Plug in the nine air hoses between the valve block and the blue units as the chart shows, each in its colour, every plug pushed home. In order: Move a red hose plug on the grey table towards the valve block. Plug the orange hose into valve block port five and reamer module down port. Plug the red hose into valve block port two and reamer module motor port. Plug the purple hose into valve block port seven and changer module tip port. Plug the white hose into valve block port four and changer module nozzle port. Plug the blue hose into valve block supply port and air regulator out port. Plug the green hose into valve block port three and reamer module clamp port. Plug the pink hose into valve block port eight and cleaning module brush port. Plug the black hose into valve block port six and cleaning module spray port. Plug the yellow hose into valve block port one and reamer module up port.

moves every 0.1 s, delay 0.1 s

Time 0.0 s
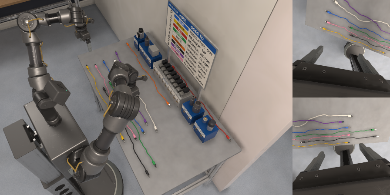C554 R476771448500600500558500419110e476689383 L401762546500600500558500419110e346691512

hold
R500498500 L500498500
R500494500e500494500 L500494500e500494500
R500488500e500488500 L500488500e500488500
R500482499e501482500 L500482499e500482501
R500477499e499478500 L500477499e500478499
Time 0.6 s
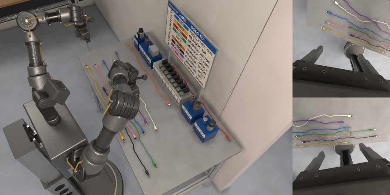C554 R477768448500600500558500419110e476684382 L401758546500600500558500419110e346687512

R500472500e497475499 L500472499e502475497
R500474500e498476500 L500474500e501476498
R500476500e499477500 L500476500e501477499
R500478500e500478500 L500478500e500478500
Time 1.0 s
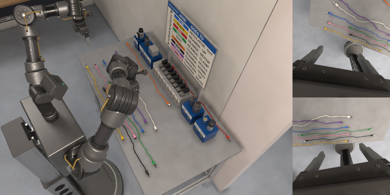C554 R476757448500600500558500419110e475675382 L401748546500600500558500419110e347677511

R500479500e501478500 L500479500e500478500
R500479499e501478500 L500478500e499478501
R500478499e500478500 L500477500e500478501
R500476500e499477500 L500476499e500478500
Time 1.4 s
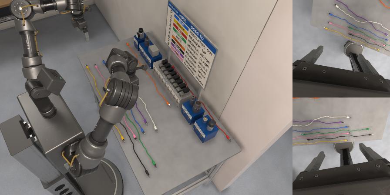C554 R477749448500600500558500419110e476668382 L401740546500600500558500419110e347670512

R500477500e500478500 L500477499e500478499
R500479500e501479500 L500479500e500478500
R500479500e500478500 L500479500e500478500
R500479500e500478500 L500479500e499478501
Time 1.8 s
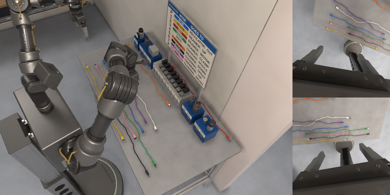C554 R476739448500600500558500419110e476657382 L401730546500600500558500419110e347659511

R500477500e500477500 L500477500e500477500
R499477499e501478500 L500477500e500478500
R500478499e500478500 L500478499e500478500
R500480499e501479500 L500480499e499479501
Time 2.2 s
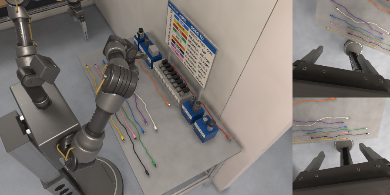C554 R476730448500600500558500419110e476648382 L401720546500600500558500419110e347650511

R500484500e503481501 L500485500e498481504
R500490500e503487501 L500490500e498488503
hold
hold
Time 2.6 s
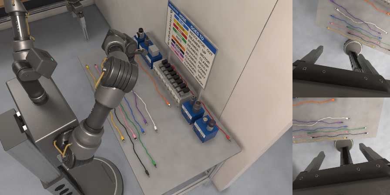C554 R476724448500600500558500419110e476642383 L401715546500600500558500419110e346645512

hold
hold
hold
L500500500
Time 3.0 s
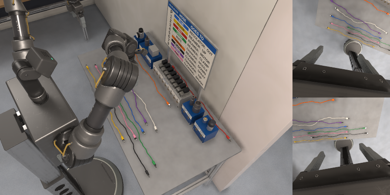C554 R477724448500600500558500419110e476642382 L401715546500600500558500419110e346645512

L500503500499501500500
L500509500498503499500
L500515501497505499500
L499520501495507498500
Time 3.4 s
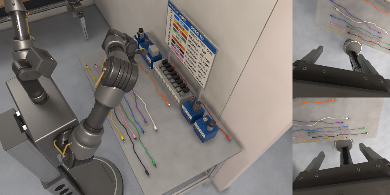C554 R477724448500600500558500419110e476642382 L401717546501600498556498417110e345647514

L499525500494508497500
L499530499493509496500
L499535498493511495500
L499538497492512494500
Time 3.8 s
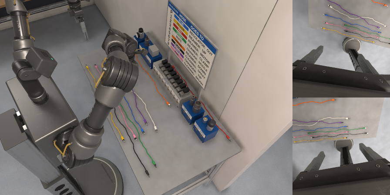C554 R476724448500600500558500419110e476642382 L400728546504599489546488412110e342654522

L498540496492513492500
L498543497493513490500
L498544497494513488500
L498545498495512486500
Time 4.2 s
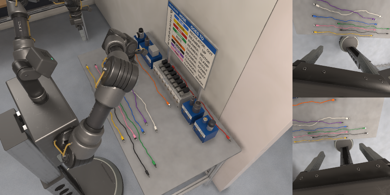C554 R477724448500600500558500419110e476642382 L400745545513597478526475407110e334668530

L498546498497511485500
L499547499499510483500e467552514
L501546498501509481500e466555510
L504546497503508480500e465558506
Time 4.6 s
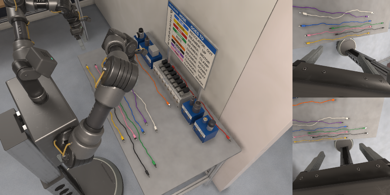C554 R476724448500600500558500419110e476642382 L399762544527592471508468406110e325682535

L506546495504507480500e467561502
L508545492505505479500e467564496
L510544489506503479500e469566492
L512541486507501479500
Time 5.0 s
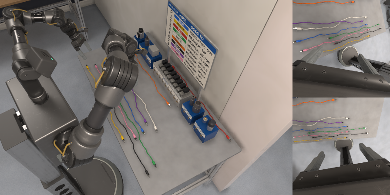C554 R476724448500600500558500419110e476642382 L402783542552581472488475404110e309712535

L512540484507499480500
L514537483508497481500e475571474
L515533482508495482500
L516530481508492483500
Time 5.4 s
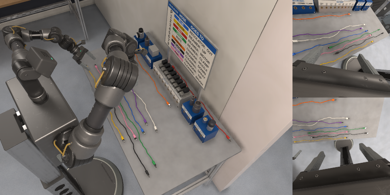C554 R476724448500600500558500419110e476642382 L406798536570568479484487402110e301733529

L515528479508491485500
L515525479508489487500e490562455
L514522480508488489500e493560450
L512520479506487491500e497556447
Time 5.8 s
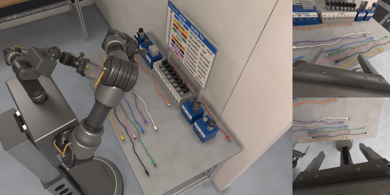C554 R476724448500600500558500419110e476642382 L413810527586551498497502400110e295765508

L510517480505486494500e501550446
L509516479504486496500e504546444
L508514480503486497500
L508513479502486498500
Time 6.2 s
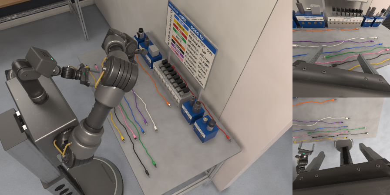C554 R476724448500600500558500419110e476642382 L417817519588544518516509402110e296784486

L506512480500486500500
L505510479499487502500
R500500500 L504510479498489503500e517523447
L504509479497490503500
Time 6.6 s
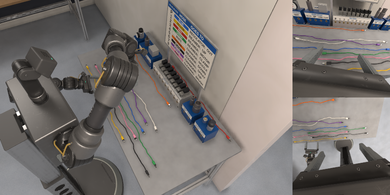C554 R476724448500600500558500419110e476642383 L420822511583545534534509406110e302795464

L503508480496491503500
L503507481496492503500
L503506481496493503500
L503505482495494503500
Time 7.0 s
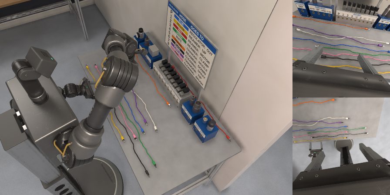C554 R476724448500600500558500419110e476642383 L421825504577549541544506410110e308799450

L502503484495494503500
L502503486496495503500
L502503487496497502500
L502502489497498502500
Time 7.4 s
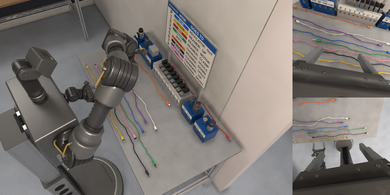C554 R476724448500600500558500419110e476642383 L422827496571556543551502414110e315802435

L502501492497498501500
L501501494
hold
L500500499500500501500
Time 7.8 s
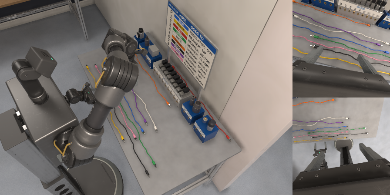C554 R476724448500600500558500419110e476642383 L423828493569558543553500415110e318802431

hold
hold
hold
hold
R498501499500501501500
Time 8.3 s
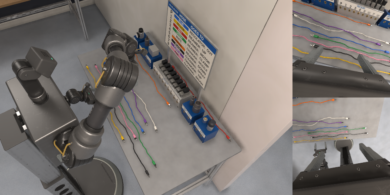C554 R476724448500600500558500419110e476642383 L423828493569559543553500415110e318802431

R496502498499502501500
R493504497498503502500
R490506497496505503500
R488508496495506504500
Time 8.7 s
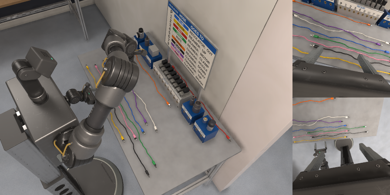C554 R474725447498600498556500417110e477643384 L423828493569559543553500415110e318802431

R485509494494507505500
R482509492493509506500
R480510491492510506500
R478510490491511506500
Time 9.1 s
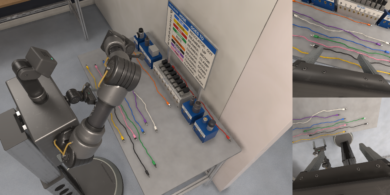C554 R469729445491599491548496412110e479645386 L423828493569559543553500415110e318802431

R475510488489512507500
R474510487488514507500
R472509486486515507500
R471508486485515507500
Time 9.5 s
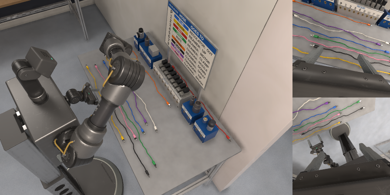C554 R458733440479595478530485406110e483651391 L423828493569559543553500415110e318802431

R470506486483516507500
R469505485481517506500
R470503486480517506500
R471501487479517505500
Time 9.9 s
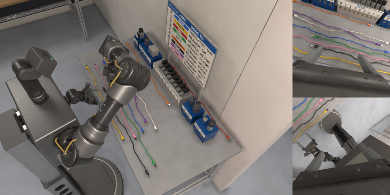C554 R446736434464585462511463408110e488660397 L423828493569559543553500415110e318802431

R471499489478517505500
R473497492476517505500e513531514
R474496496474518505500e513534514
R477495500473518505500e514537513
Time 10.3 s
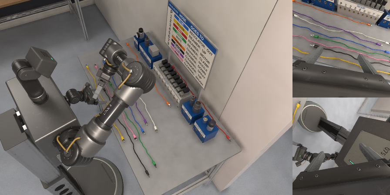C554 R434735430448567448493436424110e493673403 L423828493569559543553500415110e318802431

R480495504472517505500e515543513
R484495508471517505500e514547512
R487495512469516505500e513550510
R490495515468514505500e512552509
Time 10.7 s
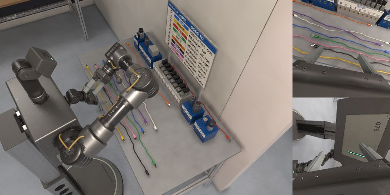C554 R426733432431541441483411458110e498691408 L423827493569559543553500415110e318802431

R493496516467512505500e509554507
R497497517465510506500e508559505
R501500517463507506500e505561503
R505503516462504506500e501562501
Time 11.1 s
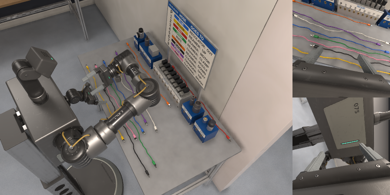C554 R424731438420512441486401500110e501707410 L423827493569559543553500415110e318802431

R508505516462500506500e498562499
R510507515463497508500e494564497
R512511513465494510500e490569493
R513513510470493514500e486571489
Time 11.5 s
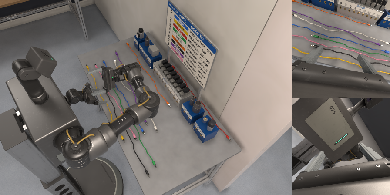C554 R428734445421469446495417556110e499739409 L423828493569559543553500415110e318802431

R513514505480493518500e481570485
R511513499491498523500e477568482
R509510494501505527500e474565479
R508506491508513531500e470563475
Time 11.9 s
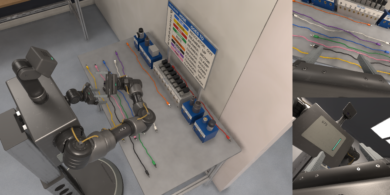C554 R433739447438438452511433573110e491766402 L423828493569559543553500415110e318802431

R507502491512522531500e467559472
R505499494511530529500e464556468
R503496501505535525500e462552465
R504492510496539521500
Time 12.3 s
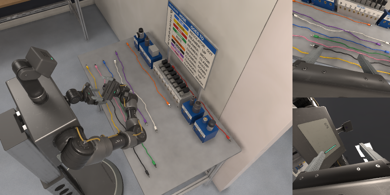C554 R435740444451424457553436555110e481783394 L423828493569559543553500415110e318802431

R508491520487539518500
R515494527480536515500
R522499530476532513500
R529505530474529512500
